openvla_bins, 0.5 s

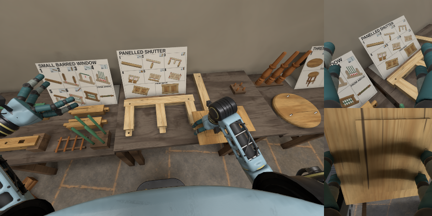R 228 99 618, 11 44 89, 99 -15 -5, 112, tips 19 -65 130, 19 64 130, -19 64 130, -19 -64 130. L -353 -54 418, 52 -66 54, 82 57 -8, 112, tips 19 66 131, 19 -66 131, -19 -66 131, -19 66 131. Base. Camera 677, 0 -56 -83

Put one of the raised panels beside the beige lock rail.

59 161 116 140 125 127 222 128 128 128 128 128 128 128 128 128 128 128 128 128 128 128 128 128 128 255 128 128 128 128 128 128 128 128 128 128 128 128 128 128 128
